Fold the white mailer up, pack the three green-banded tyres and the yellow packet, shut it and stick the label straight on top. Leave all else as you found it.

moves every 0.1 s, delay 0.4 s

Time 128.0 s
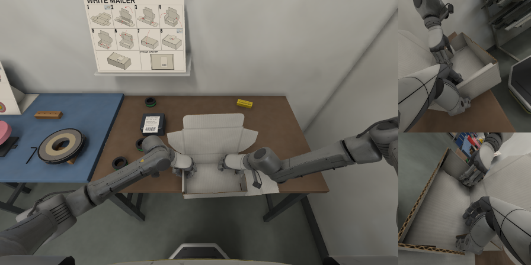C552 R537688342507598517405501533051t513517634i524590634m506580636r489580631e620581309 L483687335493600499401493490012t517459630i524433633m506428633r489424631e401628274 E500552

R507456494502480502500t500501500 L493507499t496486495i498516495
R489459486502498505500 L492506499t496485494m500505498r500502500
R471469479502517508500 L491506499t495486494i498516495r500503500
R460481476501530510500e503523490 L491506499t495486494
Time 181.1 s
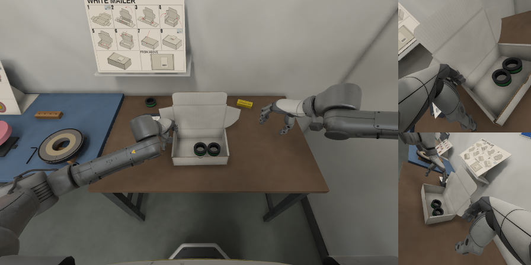C552 R569626358494600506429491569059t512513634i524588635m506589635r488589631e649545280 L464660366502600503470503405097t509506634i525392636m507392636r489392631e387613283 E500552

L478445486501513499500
L486443486500511500500
L489448487500510499500
L492461490500507499500
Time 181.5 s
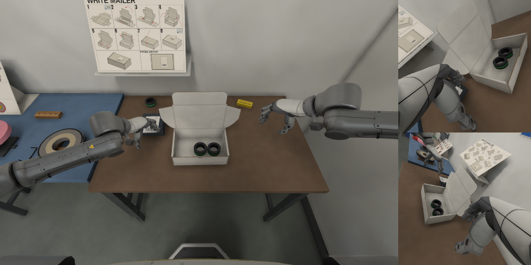C552 R569626358494600506428491569059t512513634i524588635m506589635r488589631e649545280 L441654363503600505448506415097t509506634i525392636m507392636r489392631e366593274 E500552

L494475493499505499500
L497488496
hold
hold
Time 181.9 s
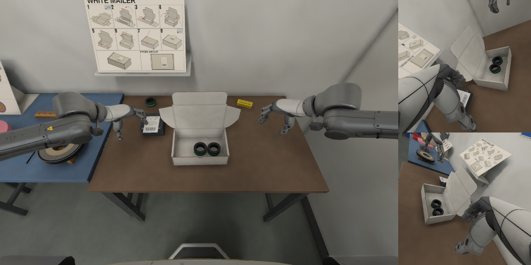C552 R569626358494600506429491569059t512513634i524588635m506589635r488589631e649545280 L434632357505600507434508425097t509506634i525392636m507392636r489392631e356569271 E500552

hold
hold
hold
hold
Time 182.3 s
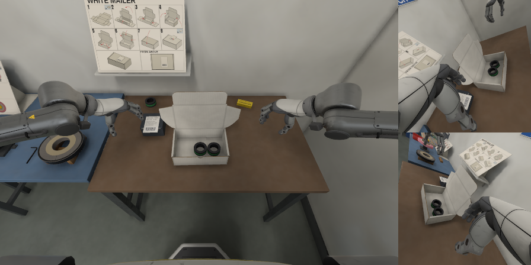C552 R569626358494600506429491569059t512513634i524588635m506589635r488589631e649545280 L433625356506600506431508428097t509506634i525392636m507392636r489392631e354562270 E500552

R500499498 L500499498
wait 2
R500499499
hold
B503500500
B511500500
B523499500
B534499500
B542499499
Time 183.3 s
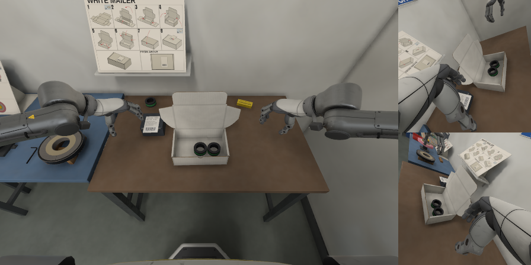C552 R569626358494600506429491569059t512513634i524588635m506589635r488589631e649545280 L433625356506600505431508428097t509506634i525392636m507392636r489392631e354562270 E500552

B547498499
B547498499
B542498500
B535499499
